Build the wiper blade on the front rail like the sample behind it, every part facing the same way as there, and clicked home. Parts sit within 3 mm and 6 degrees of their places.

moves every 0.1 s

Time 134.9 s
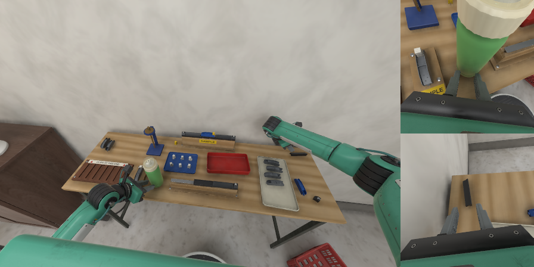C544 R625648382569572503504500400038e627586299 L445659330539572557583500444030e381631216

L503499511
L503499511
L503499512
L503499511
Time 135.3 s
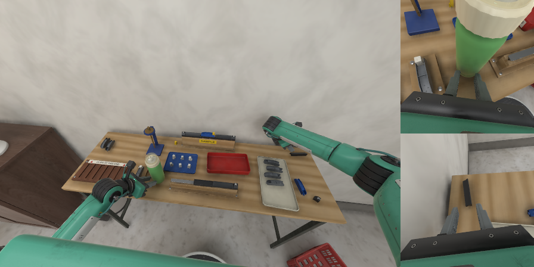C544 R625648382569572503504500400038e627586299 L446659335539572557583500444030e382633221

hold
hold
hold
hold
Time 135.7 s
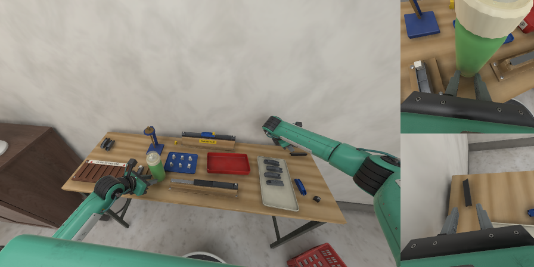C544 R625648382569572503504500400038e627586299 L446659337539572557583500444030e383634223

hold
hold
L500500499
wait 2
L500499499500500500508
hold
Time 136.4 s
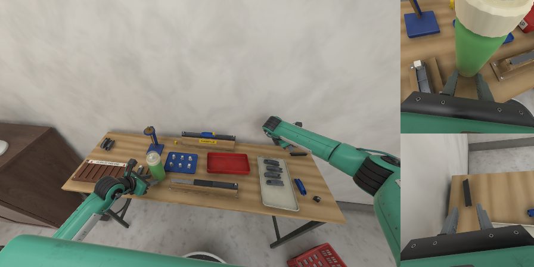C544 R625648382569572503504500400038e627586299 L446660336539572557583500444038e383634223

hold
R507505499501500501500 L496489493
R518513499501500502500 L490473484
R528520498500500503500 L486457483500507500500
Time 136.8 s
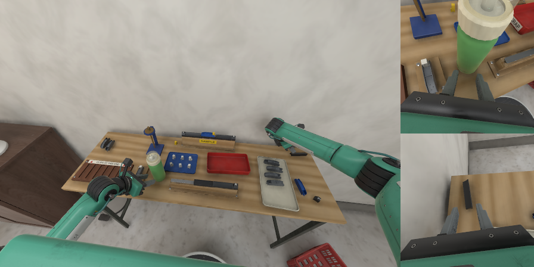C544 R630652382568573503504500400038e628586298 L444652332539572557583499444038e380632221

R531522498500501504500 L486448491499516501500
R525520499500500504500 L480455507498526502500e448449541
R516517500 L469470522498534503500e454446551
R508514500501500501500 L459479531498538502500e467453554
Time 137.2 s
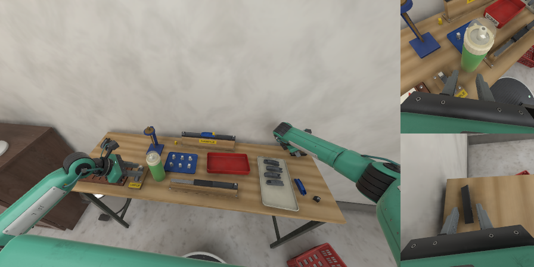C544 R639661382565576502504500400038e629589296 L433637337556575536554500416038e361612234

R504512499 L456479533498538502500e481465556
R502510499 L460477528499534501500e493478553
L469477521500527501500
L480483513501518501500
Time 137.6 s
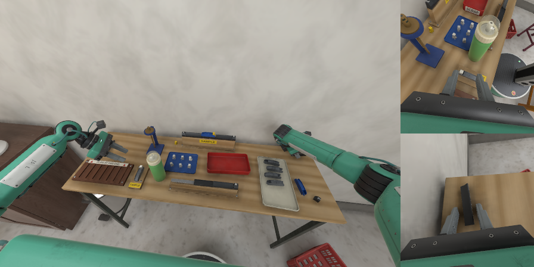C544 R640663383565576503503501400038e629590296 L418628348564576508513499401038e356601254

L492491506
L499498500500502501500
hold
L502499499500500500500
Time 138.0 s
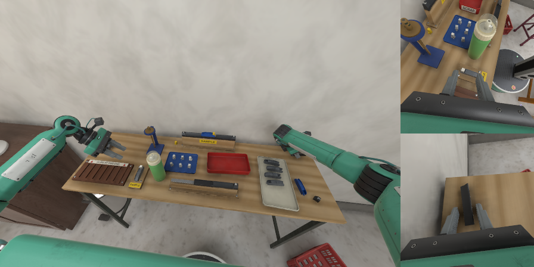C544 R640663383565576503503501400038e629590296 L417627349564577505508500400038e356600258

R500504498499500501463 L502499500
hold
hold
hold
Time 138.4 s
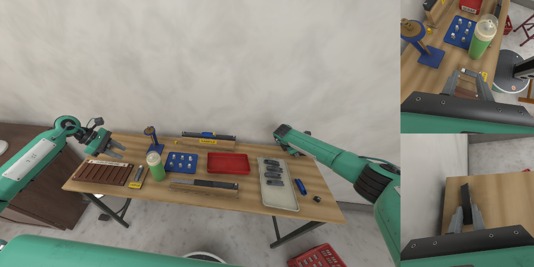C544 R640663383565576503503501400019e629590296 L417628349564576505508500400038e356600258

R501496497499499500500
R499479496499498500500
R489463495500493501500
R472458492500484501500
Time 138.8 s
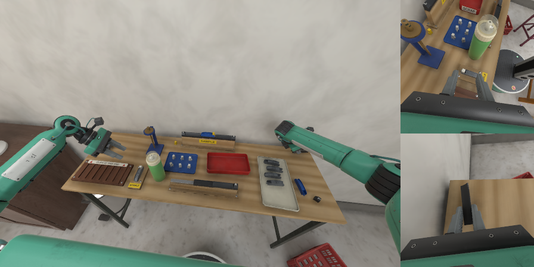C544 R636653381564577508511501401019e633587293 L417627349564576505508500400038e356600257

R458461488500476500500
R450466486500473500500
R447469485499471500500
R446472485499470500500e512485491
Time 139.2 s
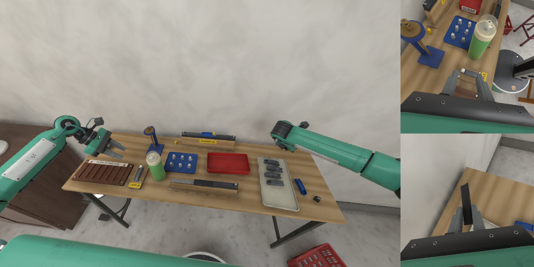C544 R616640375556576532549500413019e642580287 L417627349564576505509500400038e356600258

R445473485500469500500
R443475484500469500500
R442479483500469500500
R440483483500468500500
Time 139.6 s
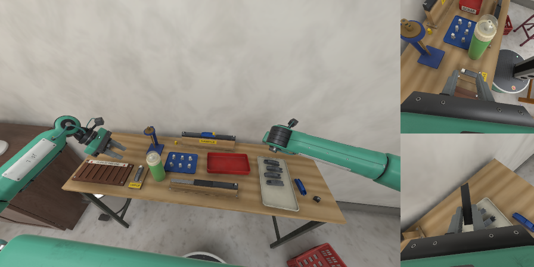C544 R592630368538576553582500442019e646576284 L417627349564576505509500400038e356600258

R438488482500467501500e500493502
R437492481500467501500
R436495480500467500500
R436498479500467500500
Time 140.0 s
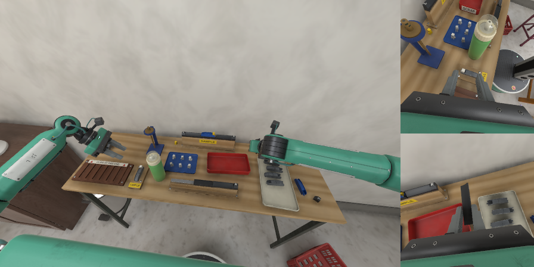C544 R566627360510576565599499486019e645574285 L417627349564576505509500400038e356600258

R436500478500467501500e491500511
R437501478500467501500e490498513
R436501477500467501500e487499516
R436502476500467500500e485501518
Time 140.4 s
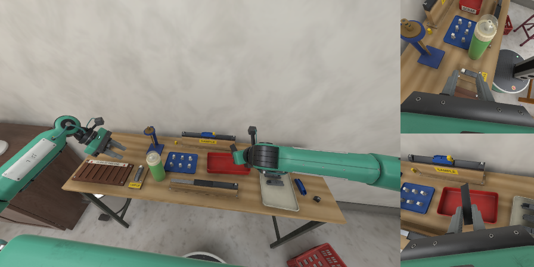C544 R540628350479576562595499532019e641574291 L417627349564576505509500400038e356600258

R437503476500467500500e481500521
R438505476499467501500e478500522
R438508475499467501500e475499524
R439510475500467501500e469496527
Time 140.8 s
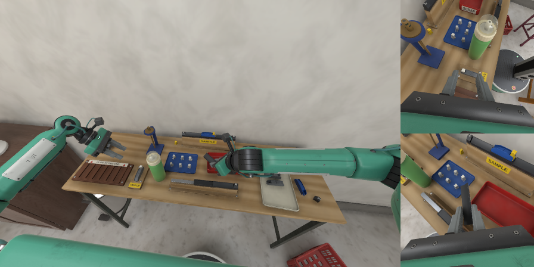C544 R514631340454576545569499572019e632575300 L417628349564576505509500400038e356600258

R439511474500467501500e465495529
R440513474500468501500e460493530
R442515474500469500500
R445518475500469500500
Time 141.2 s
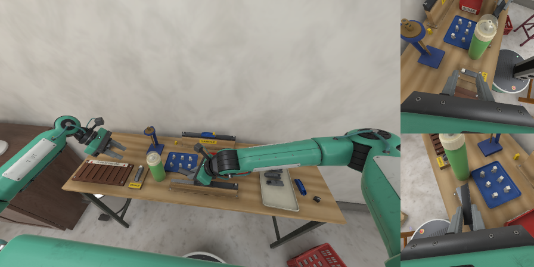C544 R489637329439576520530499595019e615572311 L417628349564576505509500400038e356600258

R455520479500474500500
R472521486500484501500e469500514
R488518492500493501500e482502507
R498509496e493503502
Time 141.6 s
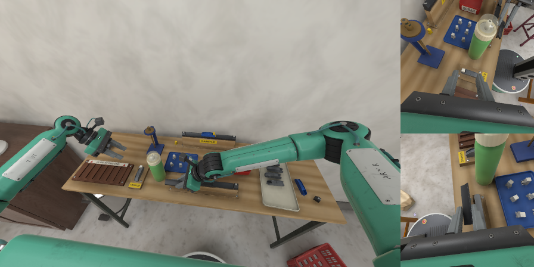C544 R479645323435576507510500600019e602571318 L418628349564576505509500400038e356600257

R501501499500499500500e497500501
hold
R500500499
hold
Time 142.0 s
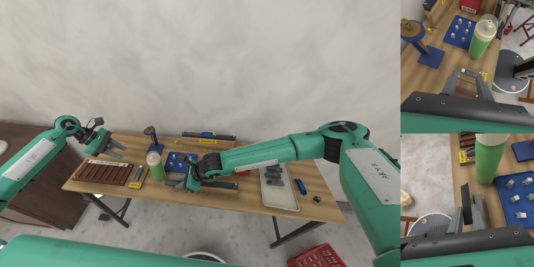C544 R479645324435576506509500600019e601571318 L417627349564576505509500400038e356600258

R503501504
R507504515500501500500
R509508520
R506511513
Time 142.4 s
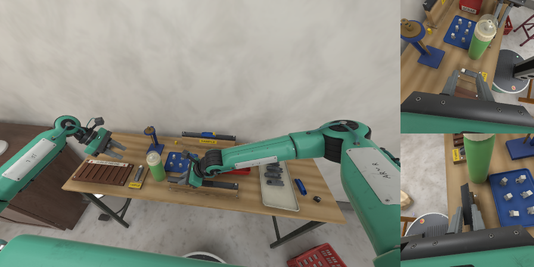C544 R481648330436576506510500600019e602570318 L417627349564576505509500400038e356600258

R503511505
hold
hold
hold
hold
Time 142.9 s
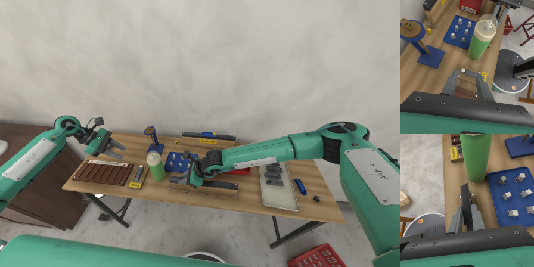C544 R481650330435576506510500600019e602572318 L417627349564576505509500400038e356600258

R490500500e487499505
R478498501e477500508
R464498502e465505510
R457498504e460506510
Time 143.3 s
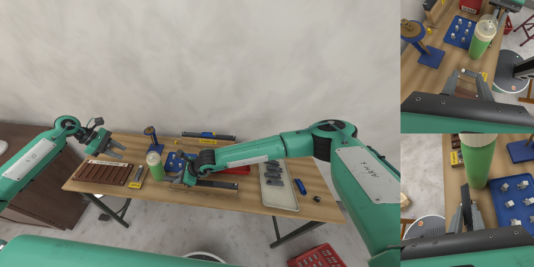C544 R473649331436576506510500600019e593572320 L417628349564576505509500400038e356600257

R461498503e462505508
R471498502
R485501501
R496504499
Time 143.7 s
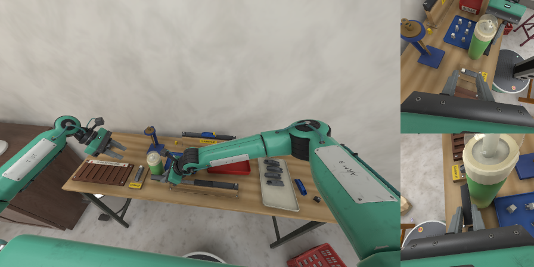C544 R460650332436576506510500600019e582574322 L418628349564576505509500400038e357600257

R503503499
R506501498
R509500497
R510499497
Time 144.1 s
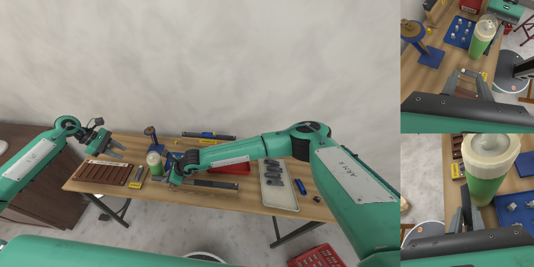C544 R462651332435576506510500600019e583575322 L418628349564576505509500400038e356600257

R508499498
hold
hold
hold
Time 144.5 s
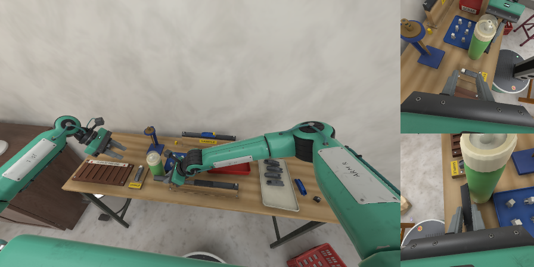C544 R463651332436576506510500600019e585575322 L417628349564576505509500400038e356600257

hold
hold
R501499497
hold
hold
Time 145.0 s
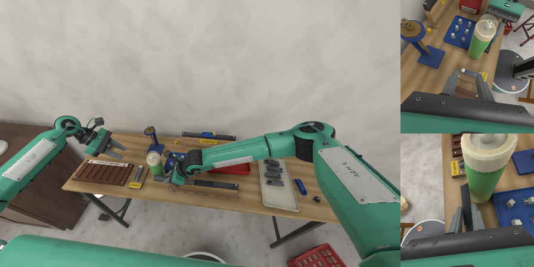C544 R463651332435576507510499600019e585575322 L417628349564576505509500400038e356600257

R516499496
R531499494e526495495
R541499493e534491493
R542499493e534492491
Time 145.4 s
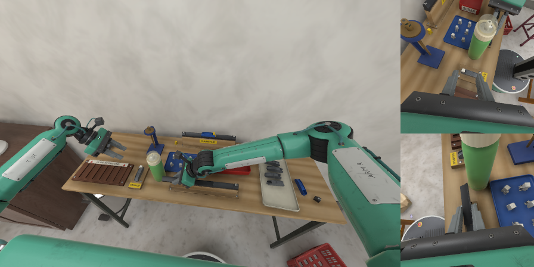C544 R475651330435576507510499600019e594573320 L418627349564576505509500400038e356600257

R539499493e533492490
R534499494e527492491
R525499495e520493493
R518499496e513495495
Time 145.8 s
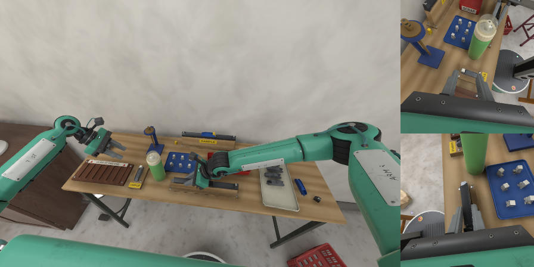C544 R488651329435576507510500600019e607571316 L417627349564576505509500400038e356600257

R510499497
hold
hold
hold
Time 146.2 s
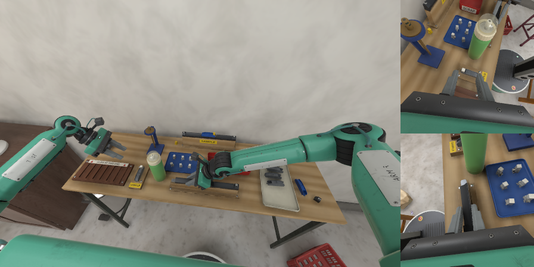C544 R489650329435576507510500600019e609570315 L418628349564576505509500400038e357600257

R502499499500500500500
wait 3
R501499499500500500500
hold
hold
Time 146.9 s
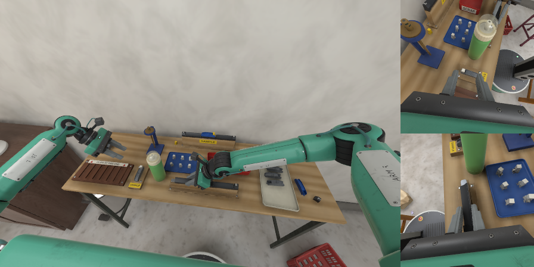C544 R488650329435575507510500600019e608570315 L417628349564576505509500400038e356600257

hold
hold
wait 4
R501499499500500500511
hold
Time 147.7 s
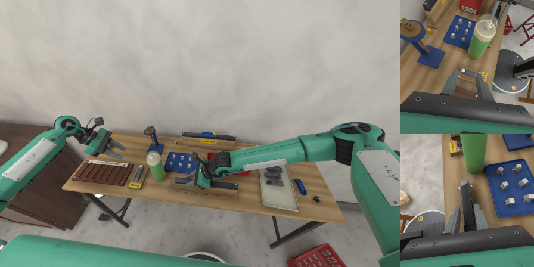C544 R488650329435575506510500600030e608570315 L417628349564576505509500400038e356600257

hold
hold
R502491498500500499500
R506475498500501499500
R518466497500505499500
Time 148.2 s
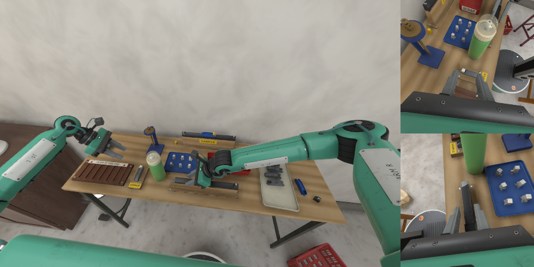C544 R489646329436576507510500599030e609567315 L417628349564576505509500400038e356600257

R540473496500512499500e541488479
R558485495500518499500e554501466
R566493496500520499500e558508457
R567498495500521499500e555510452
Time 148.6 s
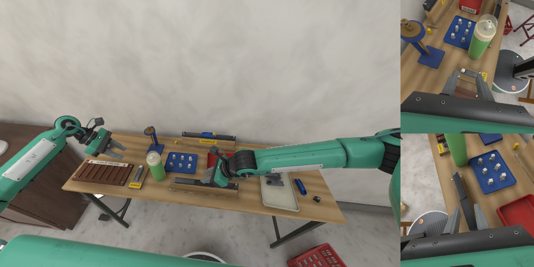C544 R510638328440577521532500595030e630566303 L417628349564576505509500400038e356600258

R566500496500521499500e550508449
R565501495499521499500e546504447
R566500495499521499500e541500445
R567500495499521499500e536496444
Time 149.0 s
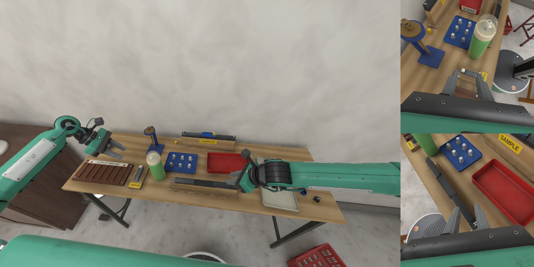C544 R537638327449578537559500581030e650568281 L417628349564576505509500400038e356600258

R567500495499521499500
R567500495499521499500
R567501495499521499500
R568502494499520499500e517489445
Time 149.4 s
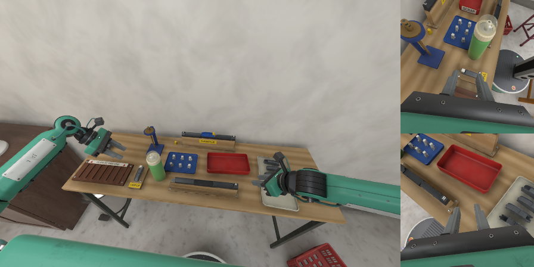C544 R565639326463579550581500559030e662566256 L417628349564576505509500400038e356600258

R567503494499520499500e513487449
R567504494500521499500
R567505493499521499500
R567506493499521499500
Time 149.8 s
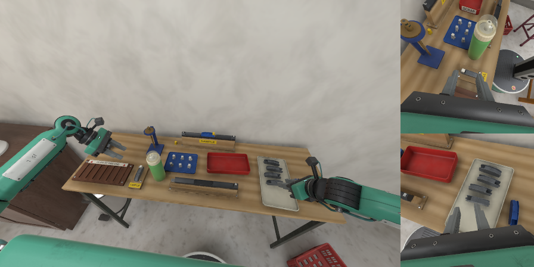C544 R593640325480580557594500533030e667561234 L417627349564576505509500400038e356600258

R566507494499521499500
R561507493499519499500
R552506494499516499500
R536504496500511500500
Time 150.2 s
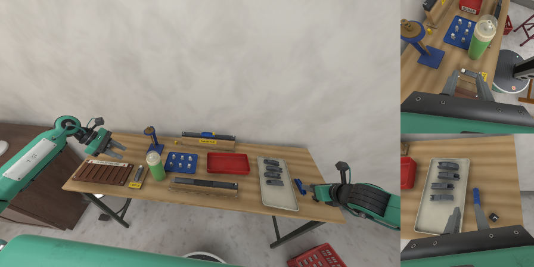C544 R618643323496581559600500507030e667558221 L417627349564576505509500400038e356600258

R517502498500506500500
hold
R499499499
hold
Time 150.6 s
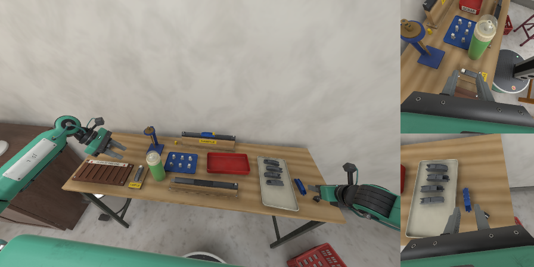C544 R622644323499581559600500501030e667558220 L417628349564576505509500400038e356600258

hold
hold
R499499500
hold
hold
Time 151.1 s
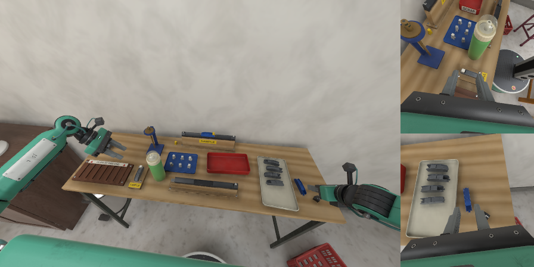C544 R622644323499581559600500501030e667558220 L417628349564576505509500400038e356600258

hold
R499513511
R499526523
R499532528
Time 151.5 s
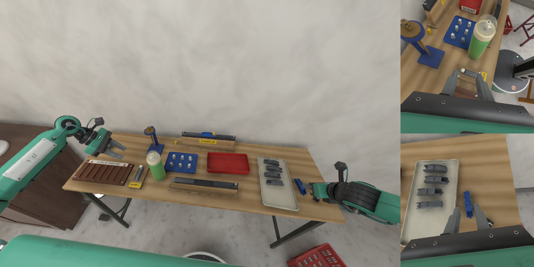C544 R622651329499581559600500501030e667561227 L417627350564576505509500400038e356600258

R500529523e497513537
R499523514e498508526
R500516506e498505517
R500509501e499503508
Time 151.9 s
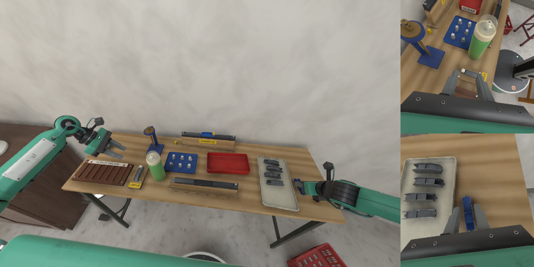C544 R621660335499581559600500501030e666565238 L417627349564576505509500400038e356600258

Re499503504
hold
hold
hold
hold
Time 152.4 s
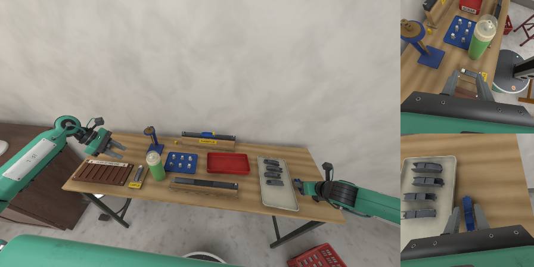C544 R621661335499581559600500501030e666565238 L417627349564576505509500400038e356600258

R500499499500500500470
hold
hold
hold
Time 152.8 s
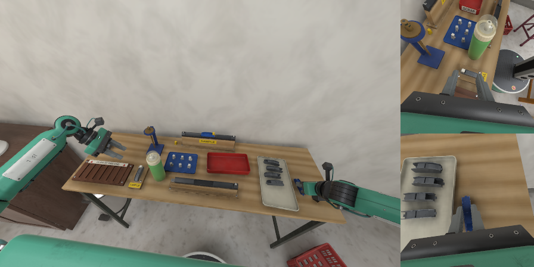C544 R621661335499581559600500501017e666565238 L417627349564576505509500400038e356600258

R499490499
R497473499500499500500
R484463499500494500500
R464464499500486500500
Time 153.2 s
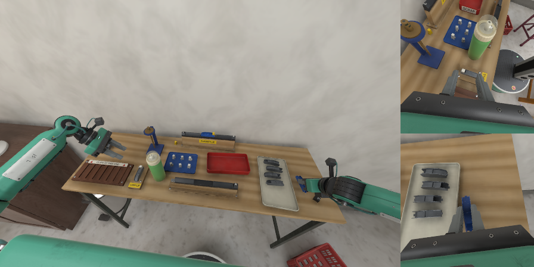C544 R619652335498581559600500504017e666562235 L417627349564576505509500400038e356600258

R447470499500479500500
R439476498500476500500e499496518
R436482497500475501500
R436485497500474501500
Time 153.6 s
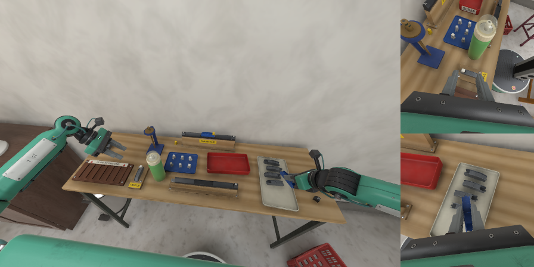C544 R595642333479581555593499536017e666561241 L417628349564576505509500400038e356600258

R436489496500474501500
R435490496500475500500e491501542
R435493496500475500500e487500548
R435494496500474501500e482499552
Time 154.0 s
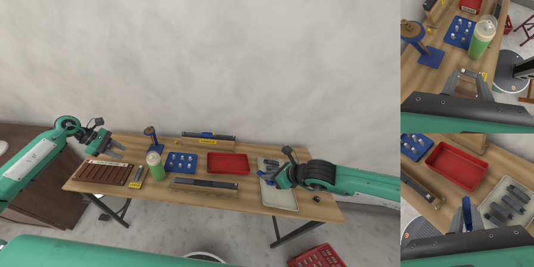C544 R568638332461581544574499567017e662562258 L417628349564576505509500400038e356600258

R436495495500474501500e479497553
R436495494500474501500e474497555
R436495494500475500500e468497557
R437496494500475500500e464497556
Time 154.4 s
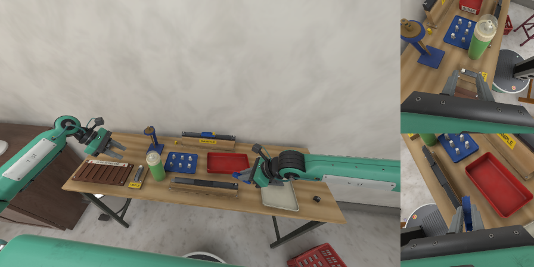C544 R542636329448581526544500590017e651561280 L417627349564576505509500400038e356600258

R438498494500475501500e459497554
R440503495500477501500e455501551
R450508496500482501500e459506541
R466514497500489500500e470511527
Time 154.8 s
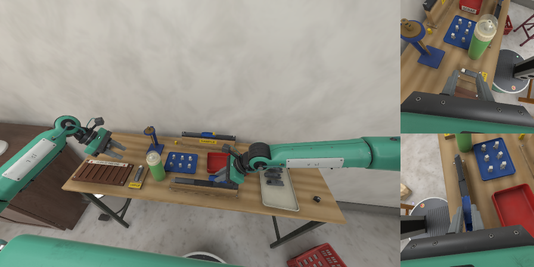C544 R518638327442581508513500599017e634561300 L417628349564576505509500400038e356600257

R483514498e483510514
R495507498501499501500e493505505
hold
R502499499
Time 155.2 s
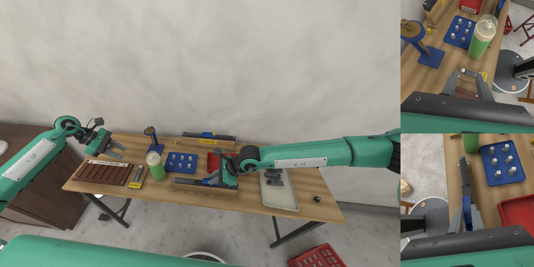C544 R513642326441581506509500600017e629563303 L417628349564576505509500400038e356600257

hold
R494501501
R481503503
R477506504500499499500
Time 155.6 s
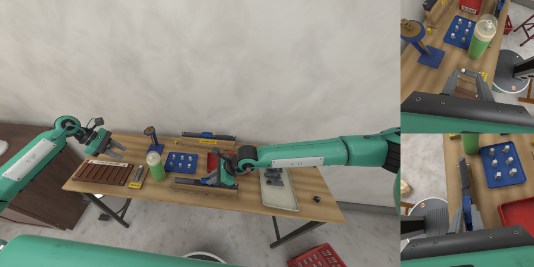C544 R510642327441581506509500600017e626565306 L417628349564576505509500400038e356600258

R483510503
R493511500
R499510498
R501511498
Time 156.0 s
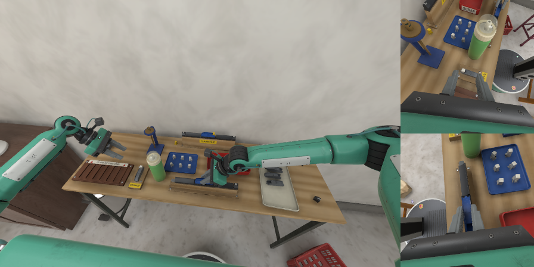C544 R505645329442581505508499600017e622567309 L417628349564576505509500400038e356600258

R501514498
R501517498 L500500500
R501519498
R501521498
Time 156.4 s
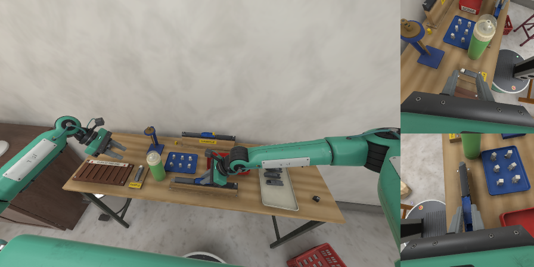C544 R505646329440580506508499600018e622568309 L417628350564576505509500400038e356601259

hold
R501515499
R501505500
R501502500e497496503
